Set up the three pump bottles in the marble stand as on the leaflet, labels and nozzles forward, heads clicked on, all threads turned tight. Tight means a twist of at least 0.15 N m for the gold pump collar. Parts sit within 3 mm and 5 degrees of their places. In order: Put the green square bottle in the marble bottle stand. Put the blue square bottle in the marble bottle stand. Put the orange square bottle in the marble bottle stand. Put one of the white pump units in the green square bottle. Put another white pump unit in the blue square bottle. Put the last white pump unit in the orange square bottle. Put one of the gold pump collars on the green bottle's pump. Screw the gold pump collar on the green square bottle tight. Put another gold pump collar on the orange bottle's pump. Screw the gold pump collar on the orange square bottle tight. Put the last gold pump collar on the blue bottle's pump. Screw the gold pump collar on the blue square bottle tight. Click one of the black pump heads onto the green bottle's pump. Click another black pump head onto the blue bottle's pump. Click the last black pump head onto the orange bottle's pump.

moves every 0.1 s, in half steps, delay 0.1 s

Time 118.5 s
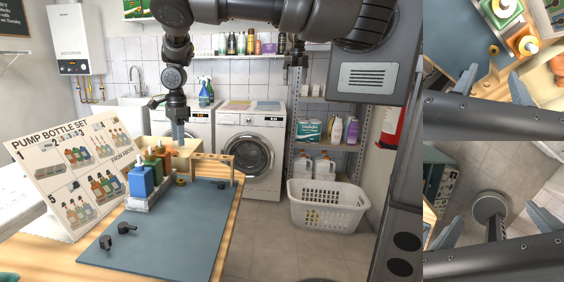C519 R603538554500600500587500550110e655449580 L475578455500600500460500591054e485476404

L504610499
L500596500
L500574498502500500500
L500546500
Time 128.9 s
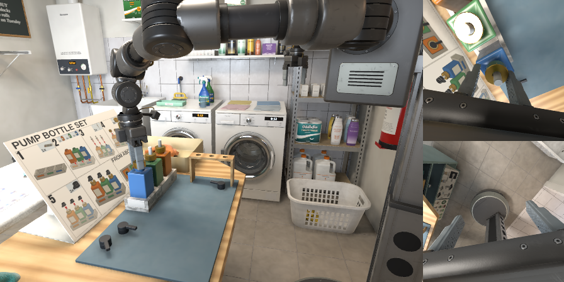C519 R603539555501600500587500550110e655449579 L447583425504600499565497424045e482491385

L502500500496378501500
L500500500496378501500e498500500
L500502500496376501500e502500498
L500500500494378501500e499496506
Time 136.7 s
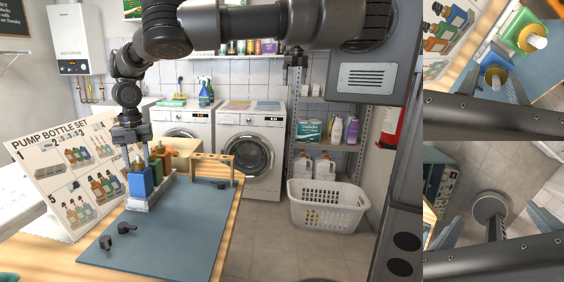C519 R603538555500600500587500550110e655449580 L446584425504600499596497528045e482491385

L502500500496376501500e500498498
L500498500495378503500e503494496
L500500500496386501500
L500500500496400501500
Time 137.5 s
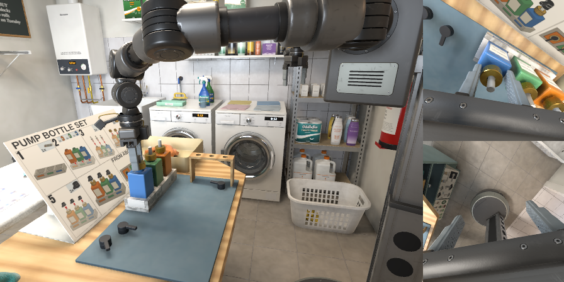C519 R603538555500600500587500550110e655449580 L447584425504600498494502600036e482493385

hold
hold
L500500502500518500500
L500500502502550500500
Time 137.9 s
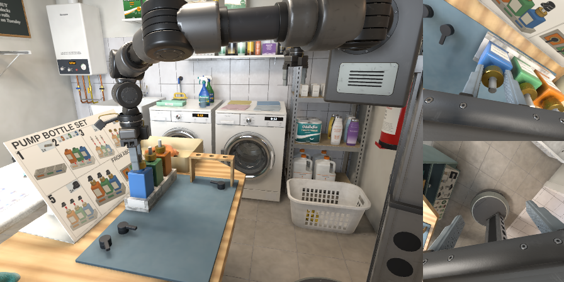C519 R603538555500600500587500550110e655449580 L447584425504600498493502600036e482493384

L500500500504584499500
L500500500504610499500
L500500500504622499500e499478508
L502500500504626499500
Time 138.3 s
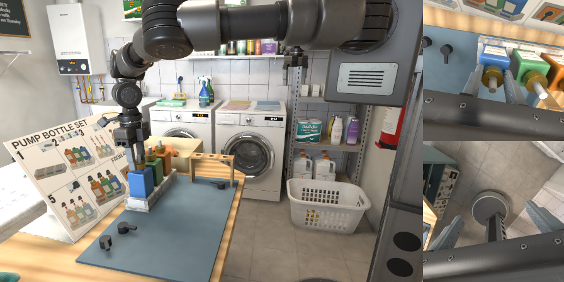C519 R603538555500600500587500550110e655449580 L446584425504600499541500591036e482491385

L502500498504626499500
L500500498504626499500
L500502500505626497500
L500502500505628497500e497492506
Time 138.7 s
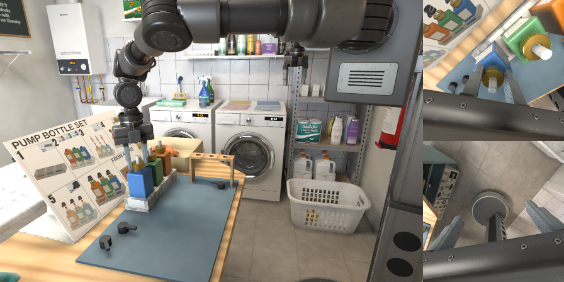C519 R603539555500600500587500550110e655449580 L447584425503600498596497528036e482487386

L500502500504626499500e502502502
L498504498504626499500
L498504498505626497500e498504500
L498504498505626497500
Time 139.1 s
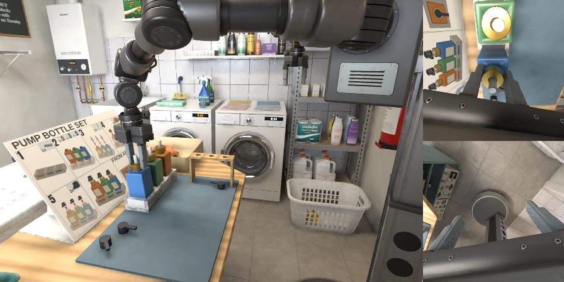C519 R603539555500600500587500550110e655449580 L447584425504600498583496444036e482485387

L498504500504628499500e500506500
L498504500506626499500e501506496
L498504500504626499500e500508498
L498504500505626497500
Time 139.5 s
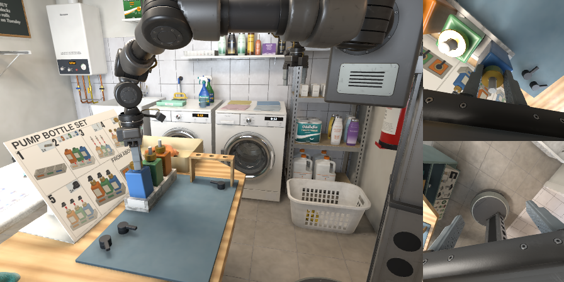C519 R603538555500600500586500550110e655449580 L447584425503600499511498401036e482486386

L498504502502628498500e497502506
L497504504504626499500
L497504504504628499500e497502504
L497504504504628499500e498506502
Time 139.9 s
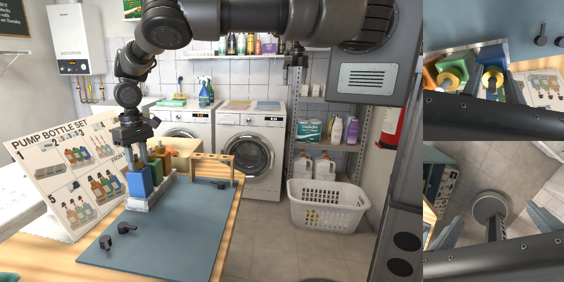C519 R603538555500600500586500550110e655449580 L447584424504600498432501427036e482486387

L497504504504614499500
L498504502504586499500e500506498
L500504502504560499500
L500504502502538498500
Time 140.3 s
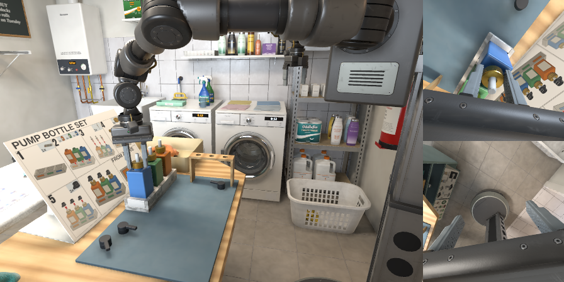C519 R603538555500600500587500550110e655449580 L447584425504600498400503494036e482486387

L500504502502526498500
L500504502502520498500
L502504502502518500500
L502504502500520500500
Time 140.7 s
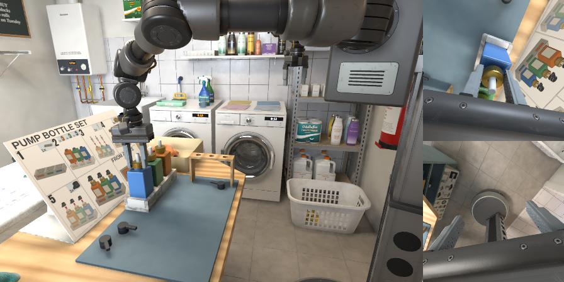C519 R603538555500600500587500550110e655449580 L447584425504600498401504516036e482485387

L500504502500520498500
L500504502500520498500
L500502502500520498500
L500502502502520500500e499506494
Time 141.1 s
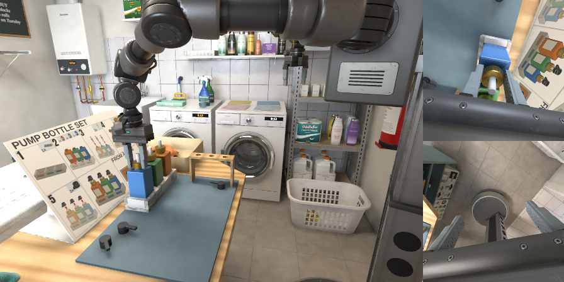C519 R603538555500600500587500550110e655449580 L447584425504600498404504529036e482485388

L500502500502518500500
L500502498500512500500
L500502498500508500500
L500502500500506500500
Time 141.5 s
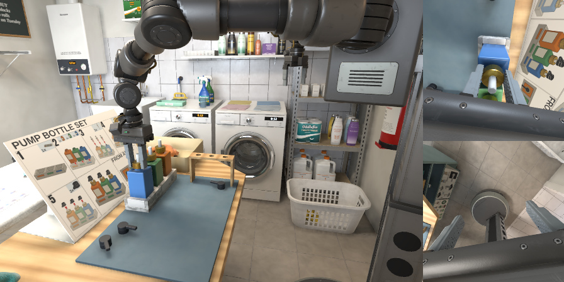C519 R603538555500600500587500550110e655449580 L447584425504600499409504541036e482485387

L500502500500508500500
L500502500500508500500e500508498
L500502500500508500500
L500500500500500500500
